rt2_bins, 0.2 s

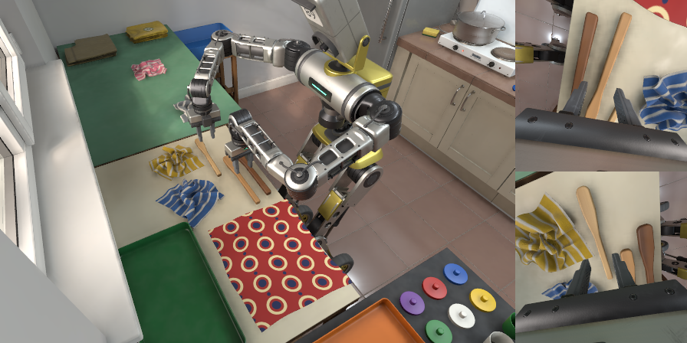R 431 -232 113, 1 0 -100, -100 8 -1, 37. L 368 -50 79, -1 1 -100, 100 9 -1, 46. Base. Camera 734 707 919, -34 -61 -72, -87 49 0

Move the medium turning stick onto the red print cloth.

0 130 124 125 128 128 135 169 131 119 116 128 128 119 149 128 128 128
